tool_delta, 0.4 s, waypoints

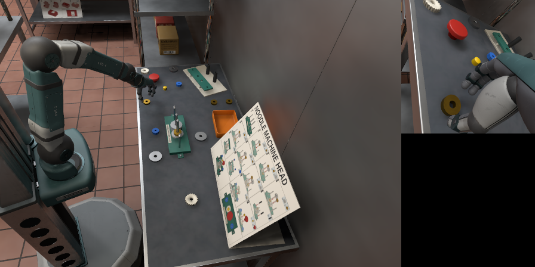R -205 841 1002, 0 100 0, 55 1 83, 46, tips 15 16 125, 24 77 125, 6 78 125. Base. Camera 883, 5 73 68, 100 -7 0

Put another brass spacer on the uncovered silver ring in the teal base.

R503502527499500500501t500500500i501500500m500500500
